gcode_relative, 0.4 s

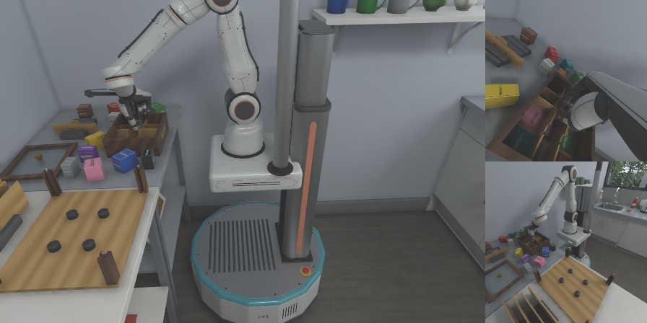R 483 -112 850, -2 -6 -100, 6 -100 6, 0, tips 22 56 176, 34 77 177, 9 75 178, -14 61 79, -31 60 72. Base. Camera 106 1062 1441, -3 -83 -55, -100 5 -1

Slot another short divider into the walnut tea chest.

G91 G1 X0.9 Y-0.2 Z0.9 A0.0 B0.0 C0.0 S2.9
M100 (thumb) -3.6 -19.8 6.4
M100 (index) 1.9 10.2 3.1
M100 (middle) 1.1 12.7 5.8
